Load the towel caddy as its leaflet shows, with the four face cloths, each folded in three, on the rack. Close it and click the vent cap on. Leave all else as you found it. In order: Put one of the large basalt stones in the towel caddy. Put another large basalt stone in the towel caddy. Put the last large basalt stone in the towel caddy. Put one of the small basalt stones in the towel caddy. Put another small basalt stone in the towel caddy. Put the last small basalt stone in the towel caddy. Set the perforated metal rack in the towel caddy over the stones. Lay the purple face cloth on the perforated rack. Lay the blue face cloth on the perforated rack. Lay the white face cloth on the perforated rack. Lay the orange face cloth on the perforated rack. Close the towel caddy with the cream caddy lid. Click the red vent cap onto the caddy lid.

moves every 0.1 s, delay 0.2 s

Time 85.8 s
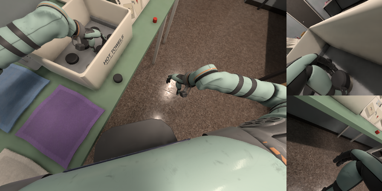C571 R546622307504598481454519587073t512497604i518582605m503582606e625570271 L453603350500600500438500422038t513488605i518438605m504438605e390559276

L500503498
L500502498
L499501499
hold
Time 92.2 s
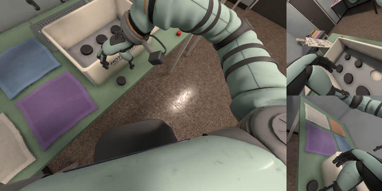C571 R484569302500600500400500504065t513500604i518578605m503578605e571556322 L435551342500600500420500440058t513496605i518426606m503425605e383533270

B514449578
B513450576
B513452573
B512454569
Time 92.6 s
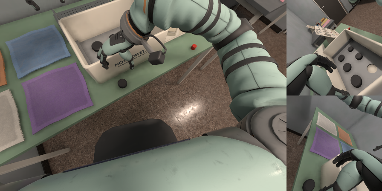C571 R484569302500600500400500504065t513500604i518578605m503578605e571556321 L435551342500600500420500440058t513496605i518426606m503425605e383533269

B511457564
B510462558
B509467551
B507472542
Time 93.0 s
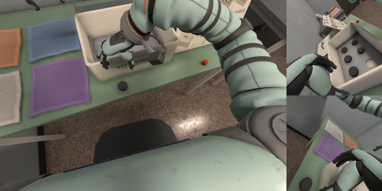C571 R484569302500600500400500504065t513500604i518578605m503578605e570556321 L434551342500600500420500440058t513496605i518426606m503425605e382533269

B505477534
B503484525
B502490514
B501496505
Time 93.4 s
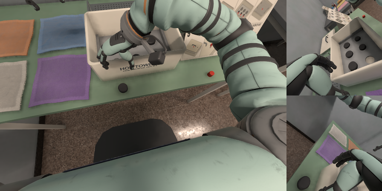C571 R484569301500600500400500504065t513500604i518578605m503578605e570555321 L435551342500600500420500440058t513496605i518426606m503425605e382533269

hold
hold
hold
hold
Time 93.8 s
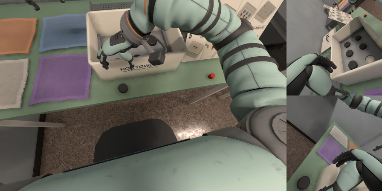C571 R485569301500600500400500504065t513500604i518578605m503578605e571555321 L435551342500600500420500440058t513496605i518426606m503425605e383533269

hold
Re506489501
Re513469502
Re516458500
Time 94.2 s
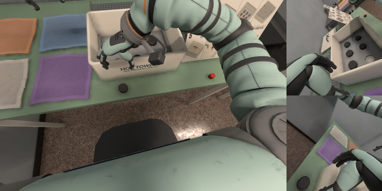C571 R484569301500600500400500503065t513500604i518578605m503578605e572553321 L435551342500600500420500440058t513496605i518426606m503425605e383533269

Re514455497
Re511455495
Re507455493
Re505456491
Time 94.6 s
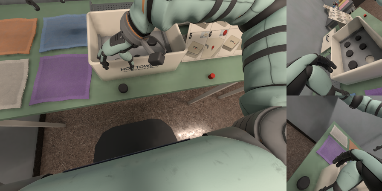C571 R484569302500600500400500503065t513500604i518578605m503578605e578533321 L435551342500600500420500440058t513496605i518426606m503425605e383533269

Re502471493
hold
hold
hold
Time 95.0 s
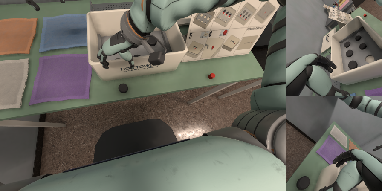C571 R485569302500600500400500504065t513500604i518578605m503578605e579520318 L435551342500600500420500440058t513496605i518426606m503425605e383533269

R500502498
R500507497
R499514497
R498520496
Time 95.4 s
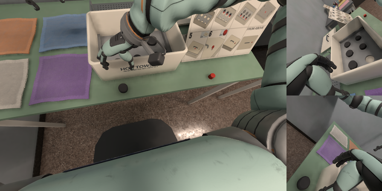C571 R484570301500600500400500503065t513500604i518578605m503578605e579521318 L435551342500600500420500440058t513496605i518426606m503425605e383533269

R497526496
R497530496
R498531497
R499531498
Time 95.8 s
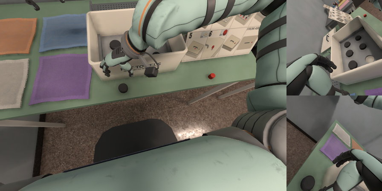C571 R483582300500600500400500503065t513500604i518578605m503578605e576529321 L435551342500600500420500440058t513496605i518426606m503425605e383533269

R500531499
R501531500
R500527500
R500523500
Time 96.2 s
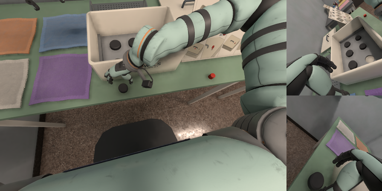C571 R482597300500600500400500503065t513500604i518578605m503578605e575540322 L435551342500600500420500440058t513496605i518426606m503425605e383533269

R501516500
R501509499
hold
hold
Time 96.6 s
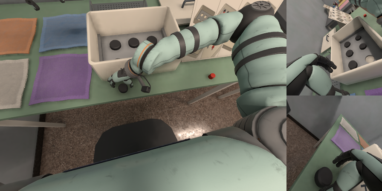C571 R482605300500600500400500503065t513500604i518578605m503578605e575547322 L435551342500600500420500440058t513496605i518426606m503425605e383533269

hold
R500503499
R500506499
R501507499501501500500
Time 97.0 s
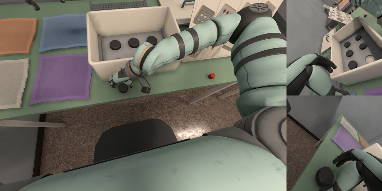C571 R482606300500600500400500503065t513500604i518578605m503578605e575548322 L435551342500600500420500440058t513496605i518426606m503425605e383533269

R501507499
R501503499500500500500
hold
R500499499
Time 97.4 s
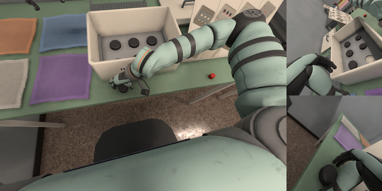C571 R482609300500600500400500504065t513500604i518578605m503578605e575550321 L435551342500600500420500440058t513496605i518426606m503425605e383533269

hold
Rt500503500i500498500m500497500
Rt500506500i500496500m500495500
Ri500496500m500495500
Rt500505500i500496500m500495500
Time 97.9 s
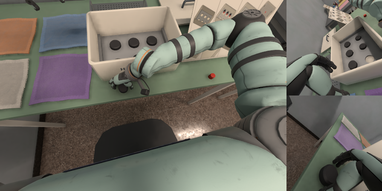C571 R482609300500600500400500504061t513503604i518576605m504576605e574551321 L435551342500600500420500440058t513496605i518426606m503425605e383533269

Rt500505500i500496500m500495500
Rt500505500i500496500m500495500
Rt500505500i500495500m500495500
Rt500505500i500496500m500495500
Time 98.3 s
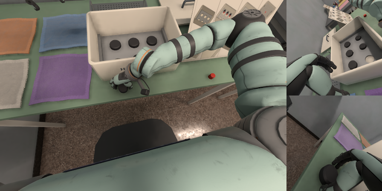C571 R482609300500600500400500504049t513509604i518571605m504570605e574551321 L435551342500600500420500440058t513496605i518426606m503425605e383533269

Rt500504500i500495500m500495500
Rt500504500i500495500m500495500
Rt500504500i500495500m500495500
Rt500501500i500499500m500499500
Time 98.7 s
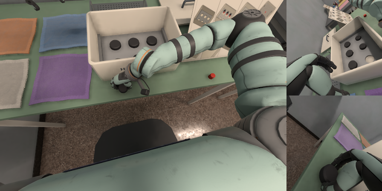C571 R482609300500600500400500504040t513512605i518566606m504564605e574551321 L435551342500600500420500440058t513496605i518426606m503425605e383533269

Rt500507499i500497499m500499499
Rt501513498i500494499m500497499
Rt501514498i500492499m500496499
Rt501514498i500491499m500494499
Ri500490499
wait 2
R501494499
R501488499
R500479499
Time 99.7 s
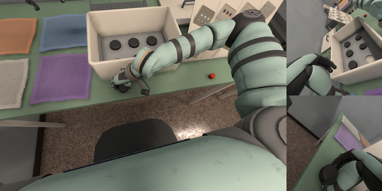C571 R482609300500600500400500504038t513514604i518565605m503563605e575550321 L435551342500600500420500440058t513496605i518426606m503425605e383533269

R500470498
R501463498
R501459498
R501458498
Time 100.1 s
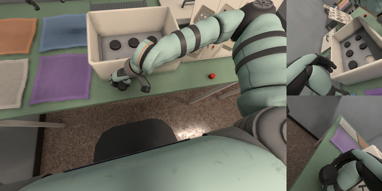C571 R482599300500600500400500504038t513514604i518564606m503563605e575540322 L435551342500600500420500440058t513496605i518426606m503425605e383533269

R500458498
R500458500
R500459503499498500500
R497467513499494500500
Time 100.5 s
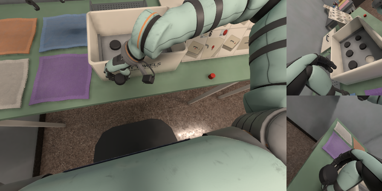C571 R482580300500600501400500504038t513514604i518564606m503563605e576526320 L435551342500600500420500440058t513496605i518426606m503425605e383533269

R494477525500490500500
R492486534500487500500
R491494538500485500500
R491498539500485500500
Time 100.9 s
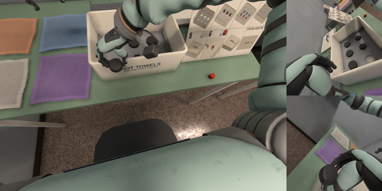C571 R480568308500600500400500493038t513514604i518564606m503563605e575524320 L435551342500600500420500440058t513496605i518426606m503425605e383533269

R491499538501485501500
R492506535501485501500
R493515530501486500500
R495522521501490500500
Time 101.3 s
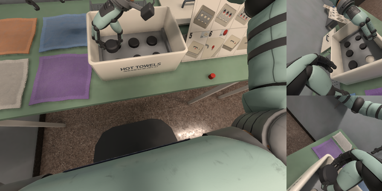C571 R476568326500600499405500470038t513514604i518564606m503563605e568532323 L435551342500600500420500440058t513496605i518426606m503425605e383533269

R498525512501494500500
R500519505501496500500
R501511502501497500500
R501504500
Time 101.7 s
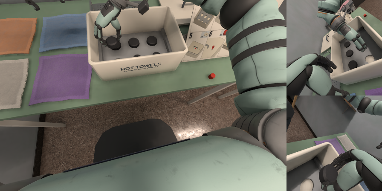C571 R474578334500600499410500457038t513514604i518564606m503563605e563540324 L435551342500600500420500440058t513496605i518426606m503425605e383533269

hold
hold
R501502499
R501507499
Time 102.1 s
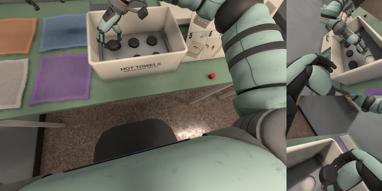C571 R474580335500600500411500455038t513514604i518564606m503563605e562541324 L435551342500600500420500440058t513496605i518426606m503425605e383533269

R501514499
R501520499e499511500
R501525499e499513499
R502528499
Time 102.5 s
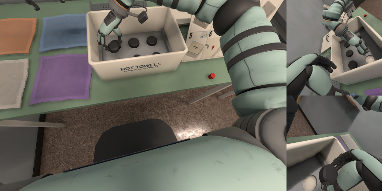C571 R474585335500600500411500455038t513514604i518564606m503563605e562544324 L435551342500600500420500440058t513496605i518426606m503425605e383533269

R502527499
R501523499
R501515499501500500500
R501508499
